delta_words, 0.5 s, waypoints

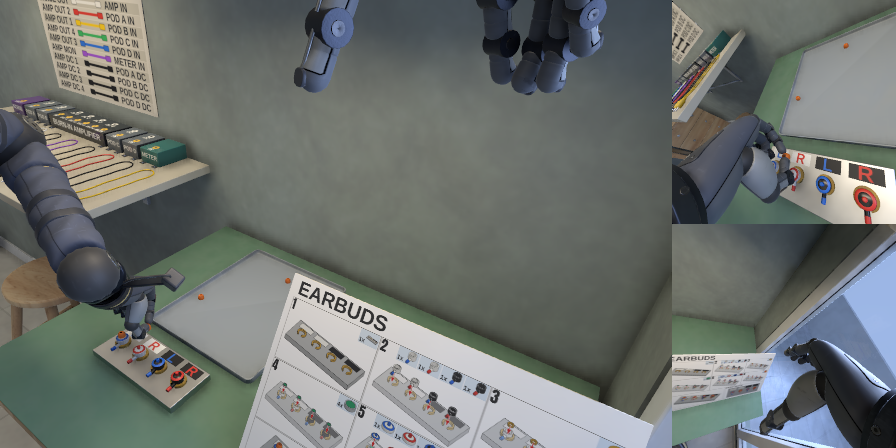R 47 36 234, 0 100 0, 93 0 37, 96, tips 15 -12 123, 21 106 124, 4 106 125, -13 107 122, -28 104 102. L -303 554 573, 1 100 0, 11 0 -99, 0, tips 17 -35 106, 19 -56 108, 7 -44 69, -10 -41 62, -22 -40 56. Base. Camera 618, 3 49 87, 100 -6 0

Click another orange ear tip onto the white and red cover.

R right 0 L left 13 down 10 near 16 tipaway 0 close 1t500499499i500501500m500500500r500500501l500500500 B500500500
